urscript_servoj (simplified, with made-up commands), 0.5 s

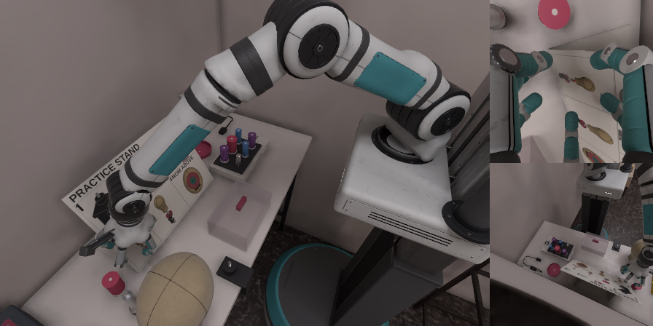R joints -41 56 79 -17 30 122, 605 430 141, 29 6 -96, 39 -92 6, 74, tips 0 -45 147, 43 -14 147, 26 36 147, -26 36 147, -43 -14 147. Torso joints 836. Base. Camera 204 607 772, 30 -65 -70, -90 -44 3
servoj([-0.7209, 0.9845, 1.3849, -0.3011, 0.5285, 2.1257])
rq_move(136)
set_thumb([0.000, -0.045, 0.147])
set_index([0.043, -0.014, 0.147])
set_middle([0.026, 0.036, 0.147])
set_ring([-0.026, 0.036, 0.147])
set_little([-0.043, -0.014, 0.147])
set_torso([0.836])
set_base([0.000, 0.000, 0.0000])

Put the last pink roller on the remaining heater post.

servoj([-0.7957, 1.1939, 1.0496, -0.2594, 0.6613, 2.0965])
set_index([0.043, -0.014, 0.146])
set_middle([0.027, 0.037, 0.146])
